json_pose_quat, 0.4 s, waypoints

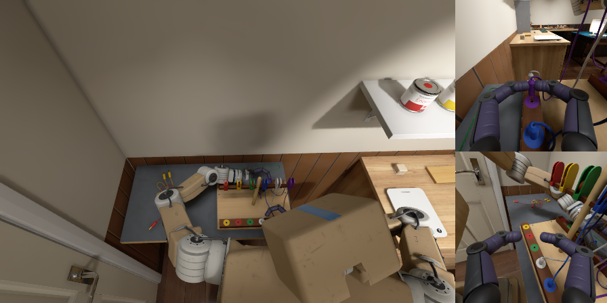R 228 90 158, 14 94 -30, 99 -15 0, 27, tips 0 -22 130, 0 21 131. L 448 56 78, 15 -97 -18, -99 -16 2, 4, tips 0 11 129, 0 -9 129. Base. Camera -75 182 1012, 57 9 -82, 15 -99 0
{"right": {"position": [0.228, 0.090, 0.158], "rotation": [0.387, -0.609, -0.527, -0.448], "gripper": 0.027, "thumb": [0.000, -0.022, 0.130], "index": [0.000, 0.021, 0.131]}, "left": {"position": [0.448, 0.056, 0.078], "rotation": [0.422, 0.588, -0.492, 0.483], "gripper": 0.004, "thumb": [0.000, 0.011, 0.129], "index": [0.000, -0.009, 0.129]}, "base": [0.000, 0.000, 0.000]}

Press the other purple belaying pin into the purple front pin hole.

{"right": {"gripper": 0.028, "index": [0.000, 0.022, 0.131]}, "left": {"position": [0.448, 0.058, 0.071], "gripper": 0.000, "thumb": [0.000, -0.006, 0.117], "index": [0.000, 0.018, 0.108]}}
